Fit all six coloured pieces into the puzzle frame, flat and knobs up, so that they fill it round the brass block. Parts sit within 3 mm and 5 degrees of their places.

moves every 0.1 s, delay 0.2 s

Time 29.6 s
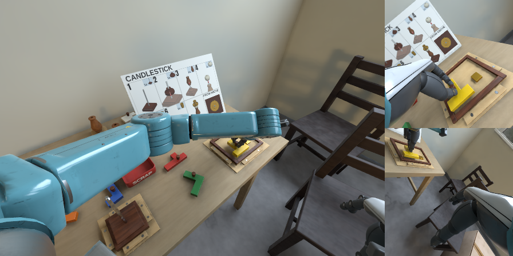C542 R588600272500600500545500589096t515488623i521606624m504606625e595604204 L545616351513599508551500414002t516466625i516442626m507454562e479569317 E530542

L500503500
L500504499t502490497i501509497
L500505499
L500505498500501500500
L500504497
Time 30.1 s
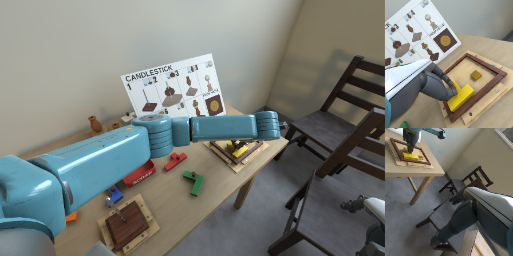C542 R588600272500600500545500589096t515488623i521606624m504606625e595604204 L545618351513599508552500415002t516466625i516442626m507454562e479570316 E530542

hold
hold
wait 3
L500500499500501500500
L500500499500503500500
hold
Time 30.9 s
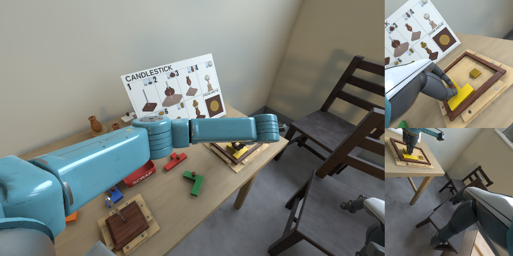C542 R588600272500600500545500589096t515488623i521606624m504606625e595604204 L545620350513599508551500414002t516465625i516442626m507454562e479571316 E530542

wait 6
Lt500495499i500505499
L500499500t500499500i500501500
Lt500501500i500499500
L500499500t500502500i500498500
L500498500t500502500
